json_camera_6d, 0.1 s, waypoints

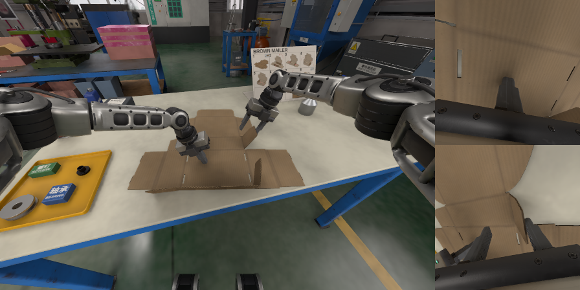R 133 -66 608, -36 68 64, 93 25 26, 60. L -53 60 574, 35 67 65, 94 -26 -23, 0. Base. Head 0 43. Camera 449, 0 -73 -68
{"right": {"position": [0.133, -0.066, 0.608], "rotation": [-0.019, -0.694, 0.720, 0.934, 0.246, 0.261], "gripper": 0.060}, "left": {"position": [-0.053, 0.060, 0.574], "rotation": [-0.019, -0.691, 0.723, 0.937, -0.264, -0.228], "gripper": 0.000}, "base": [0.000, 0.000, 0.000], "head": [-0.001, 0.749]}

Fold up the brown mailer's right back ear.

{"right": {"position": [0.113, -0.068, 0.606], "rotation": [-0.014, -0.703, 0.711, 0.954, 0.204, 0.221], "gripper": 0.060}, "left": {"position": [-0.053, 0.073, 0.581], "rotation": [-0.016, -0.681, 0.732, 0.940, -0.260, -0.221], "gripper": 0.001}, "base": [0.000, 0.000, 0.000], "head": [0.001, 0.748]}
